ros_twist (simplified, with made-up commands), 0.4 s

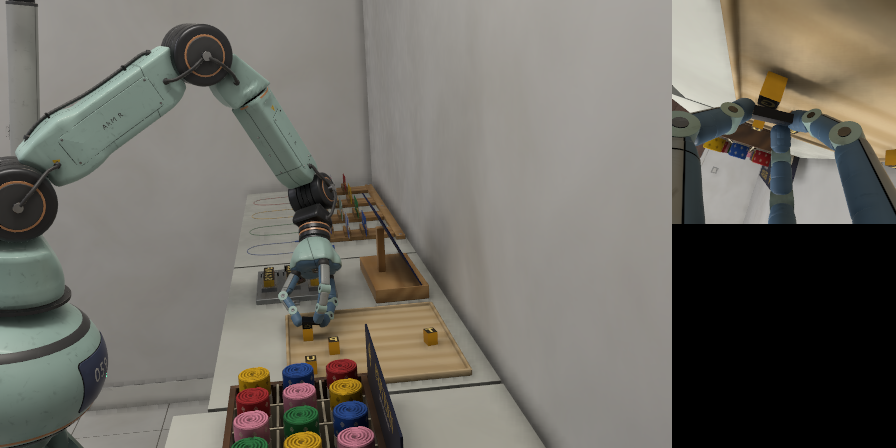R 440 43 846, -5 -66 -75, 99 -14 6, 19, tips 0 -35 146, 9 6 147, -7 0 145. Base. Camera 403 -1138 1326, 6 96 -25, 99 -8 -6

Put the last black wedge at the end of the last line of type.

twist: {linear: {x: 0.000, y: 0.000, z: 0.020}, angular: {x: 0.00, y: 0.00, z: 0.00}}
gripper: {position: 0.004}
thumb: {thumb_x: 0.000, thumb_y: 0.000, thumb_z: 0.000}
index: {index_x: 0.000, index_y: 0.000, index_z: 0.000}
middle: {middle_x: 0.000, middle_y: 0.000, middle_z: 0.000}
cmd_vel: {linear: {x: 0.000, y: 0.000}, angular: {z: 0.000}}
